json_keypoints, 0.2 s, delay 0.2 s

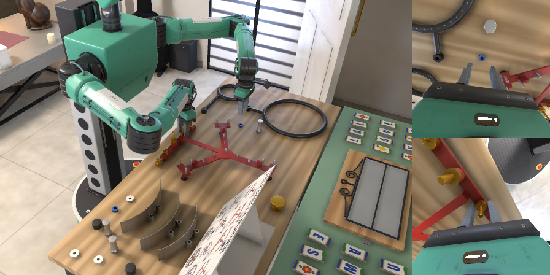R 379 -6 44, 0 -1 -100, -91 41 -1, 32. L 549 210 89, 0 0 -100, 1 -100 0, 42. Base. Camera 1037 -1076 1006, -36 70 -62, 88 48 3
{"right": {"points": [378.3, -4.8, 164.1, 402.5, -17.0, 44.3, 355.0, 4.1, 43.8]}, "left": {"points": [548.7, 210.4, 209.2, 549.1, 179.1, 89.3, 548.7, 241.1, 89.1]}, "base": [0.0, 0.0, 0.000]}

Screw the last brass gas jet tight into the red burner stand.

{"right": {"points": [377.9, -5.1, 164.4, 395.3, -14.3, 44.5, 361.6, 0.7, 44.2]}, "left": {"points": [548.8, 210.3, 209.6, 549.2, 179.0, 89.7, 548.8, 240.9, 89.5]}}
